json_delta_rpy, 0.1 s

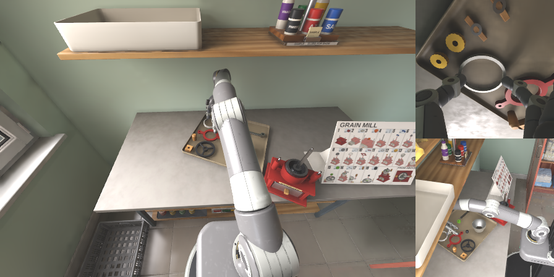R 772 99 865, -7 19 -98, -93 -36 0, 67, tips 0 -47 176, 30 123 158, 0 43 178, -30 120 161. Base. Camera 19 153 1503, 68 -3 -73, -4 -100 0

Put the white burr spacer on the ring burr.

{"arm": {"position": {"x": 0.0, "y": 0.1, "z": 1.2}, "grip": 0.34, "index": {"index_x": 0.0, "index_y": -2.6, "index_z": 1.5}, "ring": {"ring_x": 0.0, "ring_y": -3.1, "ring_z": 2.6}}}
